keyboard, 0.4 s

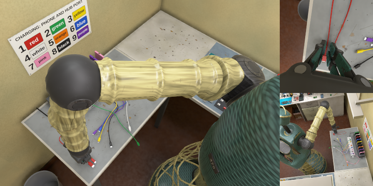R -202 1076 290, -9 99 7, 65 1 76, 14. Camera 1117, 6 84 53, 100 -7 0

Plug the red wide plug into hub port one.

> a7 f15 w5 i2 q4 j2
